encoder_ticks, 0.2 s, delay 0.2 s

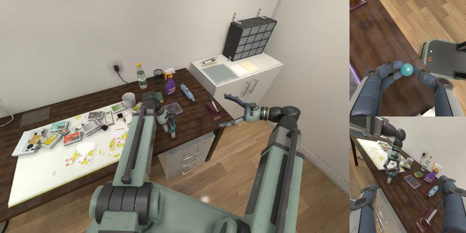R joints 13 93 61 71 -98 -25, 541 -48 280, 9 94 -32, 91 5 41, 126, tips 0 -75 146, 12 74 147, -12 74 147. L joints 18 87 14 26 -92 -10, 477 200 94, 6 -43 -90, -99 -15 0, 18, tips 0 18 145, 12 -18 146, -12 -18 146. Torso joints 586. Camera 32 26 791, 60 21 -78, 34 -94 0
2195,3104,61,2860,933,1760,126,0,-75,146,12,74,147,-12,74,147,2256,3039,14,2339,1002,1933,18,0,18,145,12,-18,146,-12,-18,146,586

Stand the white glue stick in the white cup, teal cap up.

2195,3104,61,2860,933,1760,126,0,-75,146,12,74,147,-12,74,147,2268,3147,12,2344,928,2018,3,0,13,144,12,-14,146,-12,-14,145,586
